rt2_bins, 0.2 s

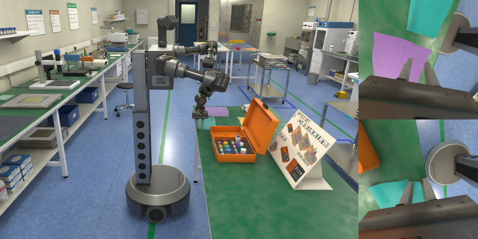R 323 -184 14, 1 0 -100, -100 1 -1, 26. L 396 109 142, 0 0 -100, -100 1 0, 32. Base. Camera 159 -2020 784, 1 93 -36, 100 0 1

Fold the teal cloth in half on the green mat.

0 129 128 128 129 129 128 216 128 128 128 128 128 128 181 128 128 128
